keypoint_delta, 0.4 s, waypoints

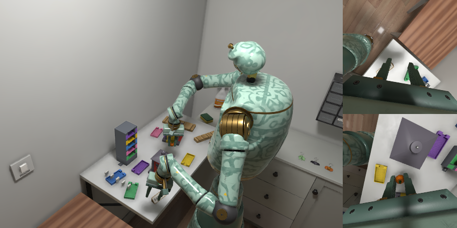R 68 928 1130, -1 100 -1, -100 -1 -5, 22. L -16 961 791, -26 96 -1, -96 -26 7, 45. Base. Camera 1082, 4 54 84, 100 -7 0

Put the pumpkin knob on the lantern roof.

R488476482486500524516500478 L500500500 B500500500
